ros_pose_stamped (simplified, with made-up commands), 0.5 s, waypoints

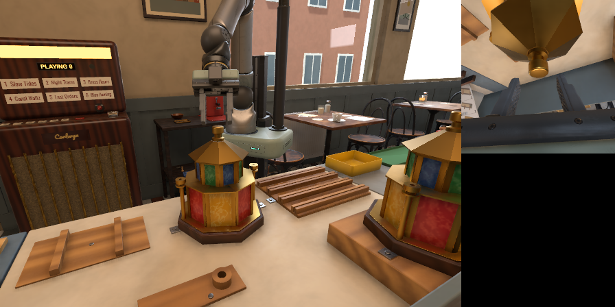R 579 194 262, 51 29 -81, -49 87 0, 50. Base. Camera 1059 485 362, -84 -45 -32, -46 89 -2
pose: {position: {x: 0.5787, y: 0.1940, z: 0.2616}, orientation: {x: -0.239, y: 0.920, z: 0.079, w: 0.300}}
gripper: {position: 0.0497}
base: {forward: 0.0000, left: 0.0000, turn_left: 0.000}

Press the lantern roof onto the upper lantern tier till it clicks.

pose: {position: {x: 0.5520, y: 0.1587, z: 0.3261}, orientation: {x: -0.239, y: 0.920, z: 0.079, w: 0.300}}
